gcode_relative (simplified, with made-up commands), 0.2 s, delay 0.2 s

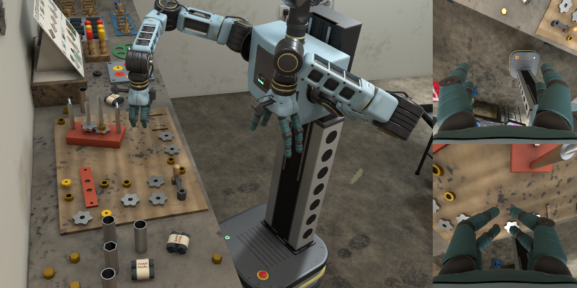R 486 -223 150, 0 -1 -100, -62 -78 1, 16, tips 19 -16 131, 19 16 131, -19 16 131, -19 -16 131. L 376 294 364, 0 0 -100, 0 -100 0, 112, tips 19 66 131, 19 -66 131, -19 -66 131, -19 66 131. Base. Camera 1104 984 1051, -50 -64 -59, -81 58 6

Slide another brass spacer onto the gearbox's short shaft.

T1 G91 G1 X-18.4 Y29.0 Z-23.8 A0.0 B0.0 C0.0 S17.5
